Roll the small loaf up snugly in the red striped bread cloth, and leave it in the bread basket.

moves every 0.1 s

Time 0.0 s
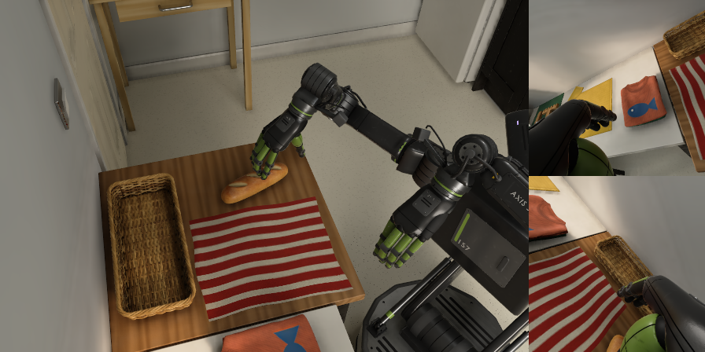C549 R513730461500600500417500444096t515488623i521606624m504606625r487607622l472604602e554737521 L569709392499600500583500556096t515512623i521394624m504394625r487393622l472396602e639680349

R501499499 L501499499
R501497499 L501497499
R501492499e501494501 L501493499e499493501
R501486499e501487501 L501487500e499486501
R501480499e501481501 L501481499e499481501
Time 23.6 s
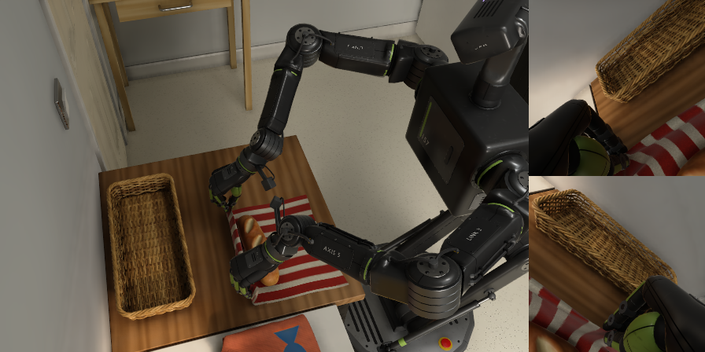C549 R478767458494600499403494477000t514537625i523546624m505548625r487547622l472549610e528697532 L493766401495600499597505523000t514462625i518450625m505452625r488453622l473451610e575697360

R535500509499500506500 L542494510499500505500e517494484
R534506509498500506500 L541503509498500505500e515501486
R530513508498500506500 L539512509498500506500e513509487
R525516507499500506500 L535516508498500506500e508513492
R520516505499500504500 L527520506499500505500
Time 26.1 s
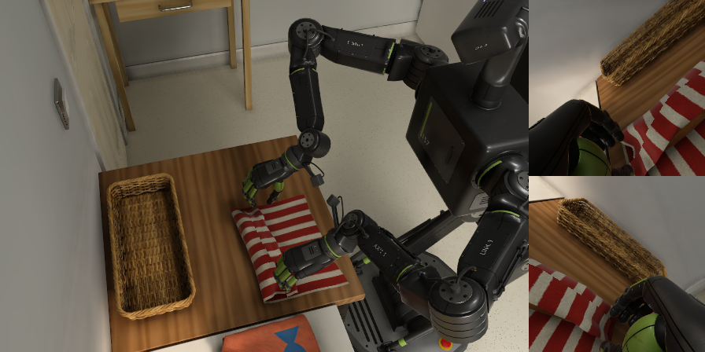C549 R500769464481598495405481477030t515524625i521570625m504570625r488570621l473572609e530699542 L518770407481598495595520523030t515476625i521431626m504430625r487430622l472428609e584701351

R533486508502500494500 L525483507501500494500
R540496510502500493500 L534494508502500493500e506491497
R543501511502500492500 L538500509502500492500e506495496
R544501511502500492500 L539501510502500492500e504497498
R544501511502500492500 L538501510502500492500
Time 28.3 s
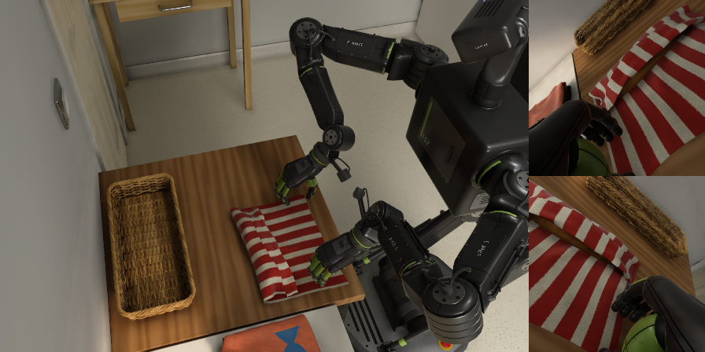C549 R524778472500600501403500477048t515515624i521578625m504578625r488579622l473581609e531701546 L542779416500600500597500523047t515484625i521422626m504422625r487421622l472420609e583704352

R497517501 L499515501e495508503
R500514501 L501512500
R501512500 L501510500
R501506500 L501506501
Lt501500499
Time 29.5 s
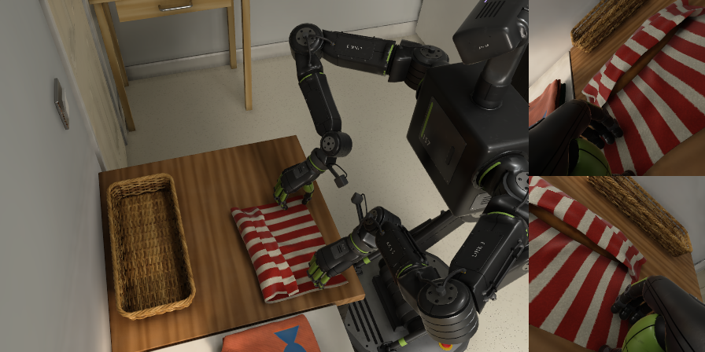C549 R522784472498600500403498477041t515519624i521575626m504575625r488574622l473576609e531706546 L541784417499600500597501523041t515482624i521425625m505426625r487426622l472424609e581708353

Ri500494500m500495500r500495500l500495500 L502502500t500496500i500505500m499504500r500505500l500505500
R503503501m500495500r500495500l500495500 Li500505500m500504500r500505500l500505500
Rt500505500i500493500m500495500r500495500l500495500 Lt500496500i500505500m500505500r500506500l500505500
Rt500505500i500493500m500495500r500495500l500495500 Lt500496500i500505500m500504500r500505500l500505500
Rt500505500i500493500m500495500r500495500l500495500 L503502500i500505500m500504500r500506500l500505500
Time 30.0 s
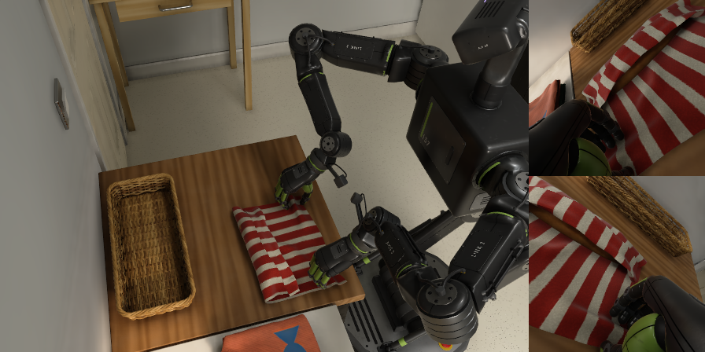C549 R522784472498600500403498477028t515525625i521569626m504567625r488566622l473568609e531706546 L541784417499600500597501523031t515477624i521430625m504433625r487434622l472432609e581708353

Rt500505500i500492499m500495500r500495500l500495500 Lt500496500i500505500m500505500r500506500l500505500
R504503502t500505500i500492499m500495500r500495500l500495500 Lt500496500i500506500r500506500l500506500
Rt500505500i500493500m500495500r500495500l500495500 Lt500496500i500506500m500505500r500506500l500506500
R503502501t500505500i500495500m500495500r500495500l500495500 L503501500t500496500i500506500m500505500r500506500l500506500
R502502501t500506500i500494500m500495500r500495500l500495500 Lt500496500i500507499m500505500r500506500l500506500
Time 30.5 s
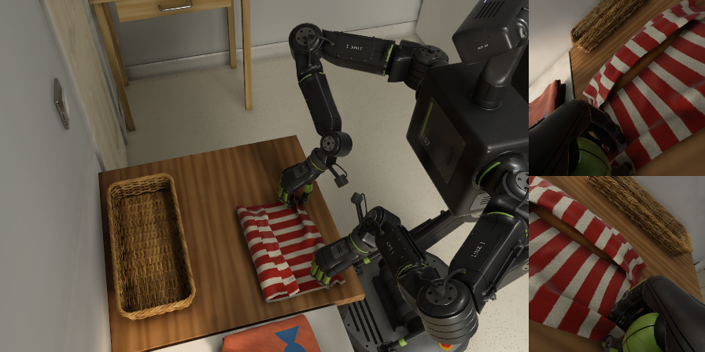C549 R523784472499600500403499477013t515532625i521561626m504560625r488559622l472560609e531706546 L541784417499600500597501523019t515472624i521436626m504440625r487443622l472441609e581708353

Rt500506500i500493500m500495500r500495500l500495500 Lt500496500i500507499m500505500r500506500l500506500
Rt500506500i500493500m500495500r500495500l500495500 Lt500495500i500506500m500505500r500506500l501506500
Rt499506499i500493499m500495500r500495500l500495500 Lt500495500i500505500m500505500r500506499l501506500
Rt499506500i500492499m500495500r500495500l500495500 Lt500495500i500505500m500505500l501505500
Rt500506500i500495499m500495500r500495500l500495500 Lt500495500i500506500m500505500
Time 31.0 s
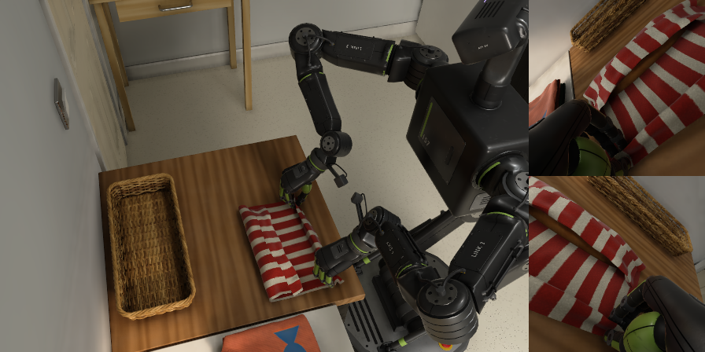C549 R522784472499600500403499477000t515538625i521553626m504553626r488552622l472553609e531706546 L541784417499600500597501523006t515466624i521444626m504447625r487452622l472449610e582707353

Ri500498499m500494499r500496500 Lt500495500i500506500m500505500r500501500
Rt500509497i500493498m500497499 Lt500495500i500507499m500505500
Rt501519493i499488496m501494497 Lt500494500i500507498
Rt502527489i499484494m501492496
R502502501t502528489 Lt501489497i499508497m501504498
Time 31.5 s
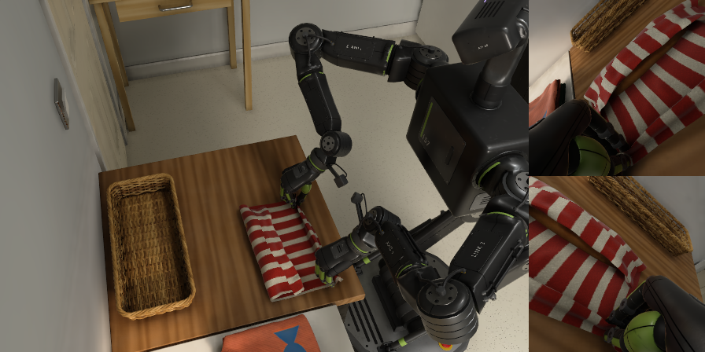C549 R523784472499600500403499477000t515539626i522553626m504551626r488547622l472549609e531705546 L541784417499600500597501523000t515463626i522448626m503452626r487453621l473451610e582707353

Rt502527489 L502501500t501481493i498512495m501506497
R502500501 L502500500t502474489i497516493m501508496
R502499501 L502499500
R501498501 L501497500
R501496501 L501496499
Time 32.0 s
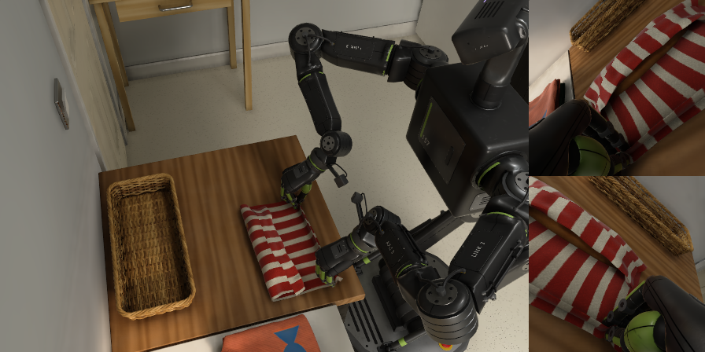C549 R523784472500600501403500477000t515540625i525550626m503551626r488547622l472549609e531705546 L541784417500600500597500523000t515462625i522448626m504452626r487453621l473451610e582707353

R500490500 L500491499
R499484499 L500485499
R498480499 L499482498
R498480500 L499483498e503486498
R499487500 L500488499
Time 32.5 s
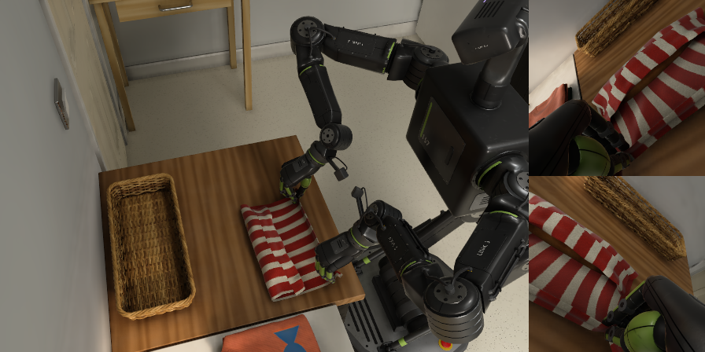C549 R522776472500600500403500477000t515541625i525550626m503551626r488547622l472549609e532700547 L541777416500600500597500523000t515462625i522448626m504452626r487453621l473451610e583702352

hold
hold
hold
R489486498500500499500 L490487497501500499500
R477473495500500498500 L478475495501500498500
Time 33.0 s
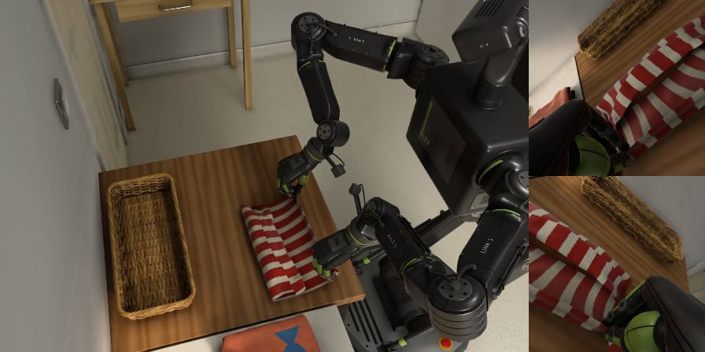C549 R519772471501600500403501477000t515541625i525550626m503551626r488547622l472549609e532698548 L537773415501600501597499523000t515462625i522448626m504452626r487453621l473451610e584700352

R468470492500500497500 L470472492501500497500
R464476492501500496500 L466477492501500496500
R459483490501500495500 L462484491501500495500e494488507
R455491489502500495500e496494484 L459492490501500494500e489492510
R455501490502500494500e493500479 L459501489501500493500e485499514
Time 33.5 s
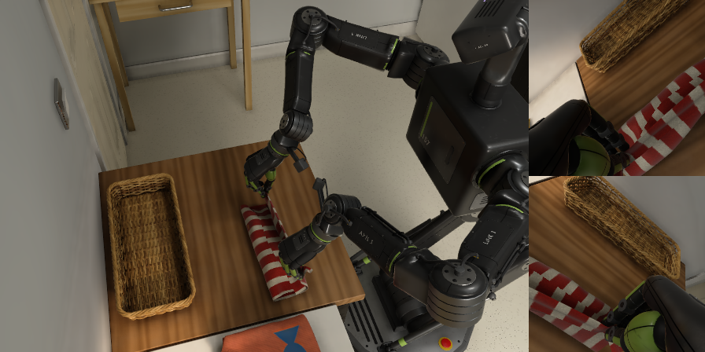C549 R501763467509600503403510477000t515541625i525550626m503551626r488547622l472549609e532692544 L520765411509600502597491523000t515462625i522448626m504452626r487453621l473451610e582693354

R457509491502500493500 L461509490502500493500e483507514
R464517492501500493500 L466517491502500492500e482513515
R471522493501500493500 L473521493502500492500e482515516
R481526496502500494500 L483523496501500494500e486515513
R490526499501500496500 L493524498501500497500e491513509
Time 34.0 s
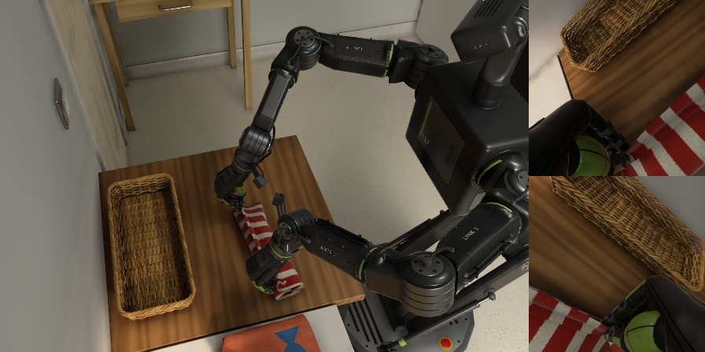C549 R483774462524597506406525478000t515541625i525550626m503552626r488547622l472549609e528698532 L504775408524597506594475523000t515462625i522448626m504452626r487453621l473451610e573699362

R499523501 L501522499e496511504
R505518503 L506517500500500500500e498512501
R504510503 L505509500e499508500
L503505499e499502501
R500503503501500500500 Le499502501
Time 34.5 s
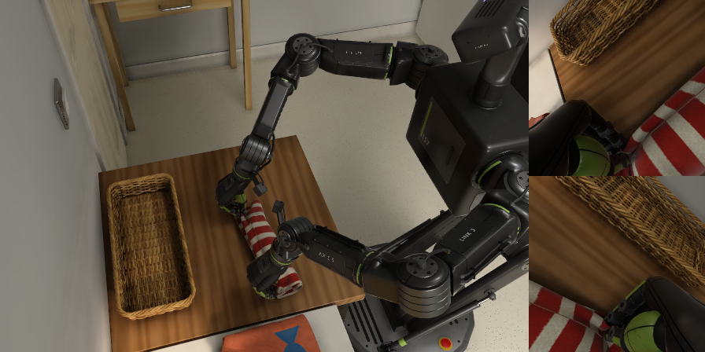C549 R484780462525597505406525477000t515541625i525550626m503552626r488547622l472549609e527703531 L505781408525597507594475522000t516462625i522448626m504452626r487453621l473451610e572702363

hold
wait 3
Rt503525490 Lt502476490m501507496
Rt502517494i496493497m501497497r499505500l499505501 Lt501484493i498510496m501501497r500495501l499495500
Rt501500498i496505500m501507499r499515501l499511501 Lt500499498i499494500m500490499r499485501l498490501
Rt500488499i498512500m501512499r500517500l500517500 Lt499510499i499490499m500486500r499483500l499483501
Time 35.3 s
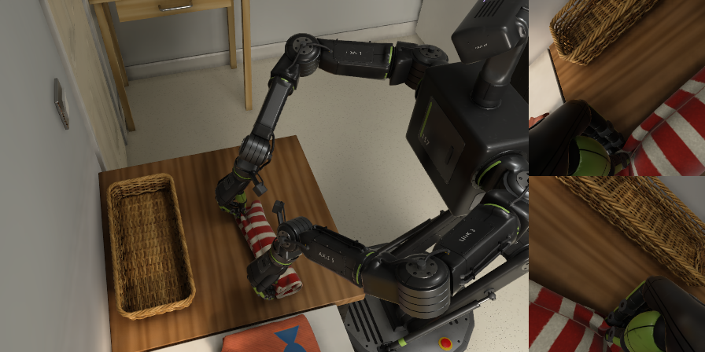C549 R484780462525597506406526477000t514540625i523551626m504554626r487552622l471554610e527703530 L505781408525597507594474523000t516460624i521446626m504449625r487448622l472447610e572702363

Rt501486499i498512499m500513499r501511499 Lt499514500i500485500m500483500r501489500l500485500
Rt501487500i499513498r501508499l501506499 Lt499513501i500489499m500489500r501492500
Rt500495500r500504500l501505499 Lt500505501i500495500m500495500r501496500l501496499
Ri500504500
R501497500l500503500 L501496500t500499500i500501500
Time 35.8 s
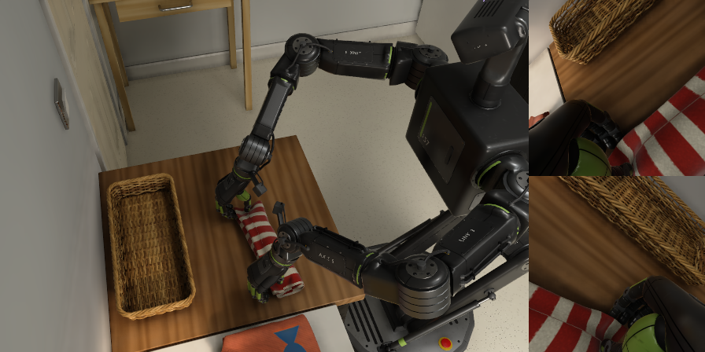C549 R484781463525597506406526478025t515527624i521566625m504567625r488567622l473568609e527703531 L505781408525597506594474523025t515474625i521433626m504433625r488434622l472432609e572702363

R501487500 L501485500
R501476500 L501474500
R502470498500500501500m500499500 L503467498
R505471496499499502500 L507468494499500501500
R511474489497498505500 L513471485499500504500
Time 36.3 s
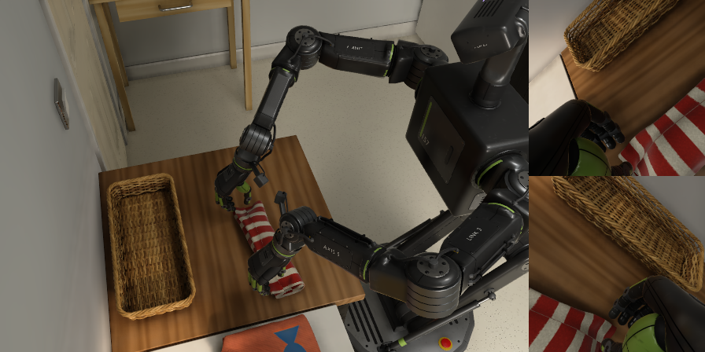C549 R485770462523597506406524477024t515527624i521566625m504566625r487567622l472569609e528697532 L506769406524597506594476523024t515473624i521434625m504433625r488433622l473431609e575697360

R518479481495498508500 L520477476499500506500e527487477
R523485475493498510500 L524482470498500507500e534490473
R525491472493497511500 L527485468498500508500e538495473
R526494471493496511500 L527487468498500508500
R526494471493496511500 L526487469498500508500
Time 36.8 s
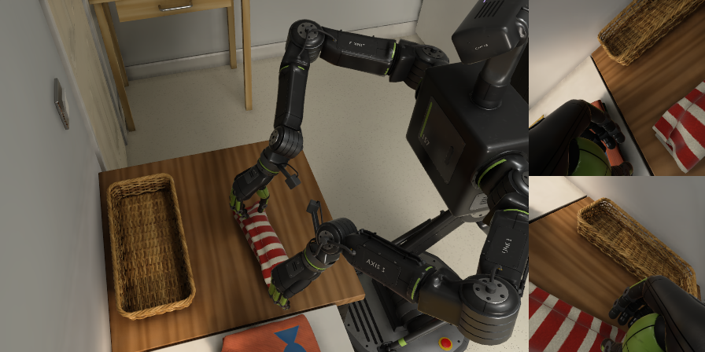C549 R495763448505600495405503470024t515527624i521566625m504566625r487567622l472569609e528693531 L518760391510599503597490523024t515473624i521434625m504433625r488433622l473431609e594692346

R526494472492497512500 L526486469498500508500
R524494475492497511500 L525487471498500507500
R515496484495498507500 L516491482499500504500
R505498495
L500499502
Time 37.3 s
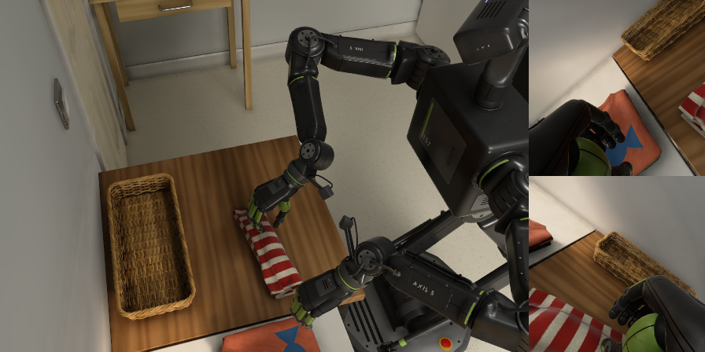C549 R504761437489598486407485467024t515527624i521566625m504566625r487567622l472569609e528695526 L527755378500600500597500524024t515473624i521434625m504433625r488433622l473431609e612695338

hold
hold
hold
hold
L501499500
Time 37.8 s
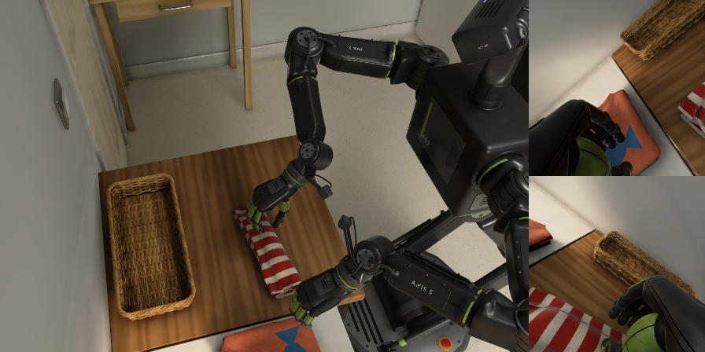C549 R503761437490598486407486467024t515527624i521566625m504566625r487567622l472569609e528695526 L527755379500600500597500524024t515473624i521434625m504433625r488433622l473431609e612695338

R501499502
hold
hold
hold
R501511499501498498500t500488500i500513500m500513500r500512500l500512500 Lt500512500i500488500m500488500r500489500l500488500
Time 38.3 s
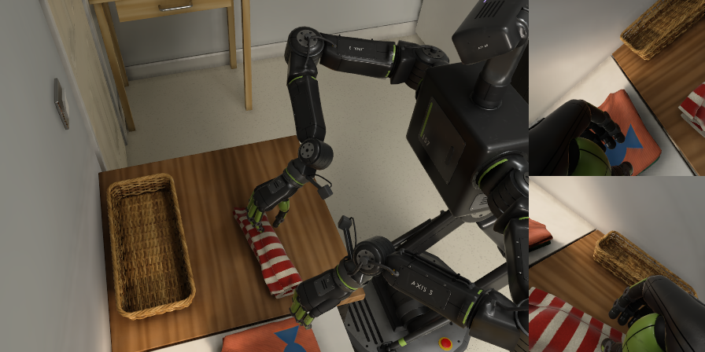C549 R503761437490598486407486467025t515527624i521567625m504566625r487567622l472570609e528695526 L527755378500600500597500524024t515473624i521433625m504433625r488433622l473431609e612695338

R501523498501496496500t500476500i500525501m500522501r500523500l499520500 L501498501t500524500i500476500m500482500r500476500l499480500
R502527499501497496500t500472500i500528500m500528500r500524501l499523498 Lt500533500i500467500m500467500r500473501l500474496
R501524500501498498500t500480500m500520500r500518500l501515497 Lt500529498i500472498m500471500r500475500l501480495
R502523500r500511499l501508497 Lm500480499r500482499l501487495
R501522501l501504498 Lr500489499l500492496
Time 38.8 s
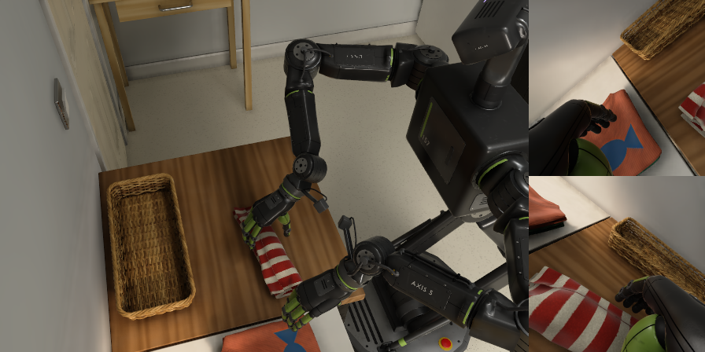C549 R504775436496599488408491463085t515496625i521597625m504597625r487597622l472596607e527702524 L527755378500600500597500524096t515511623i521395624m504395625r488396622l473399604e612695338

R501520501 Lr500495499l499495497
R501518501
R501511501
hold
hold
hold
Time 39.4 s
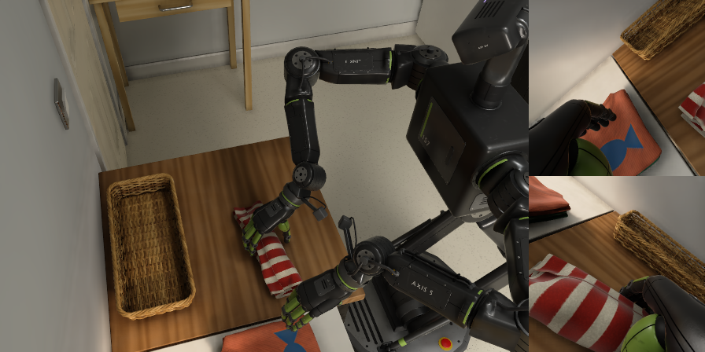C549 R504782436495599487408491463086t515496625i521597625m504597625r487598621l473595607e527708523 L527755378500600500597500524096t515512623i521394624m504394625r488393622l472399604e612695338

hold
hold
R500499502 L500499502
Re500497499
R500499501 L500499502
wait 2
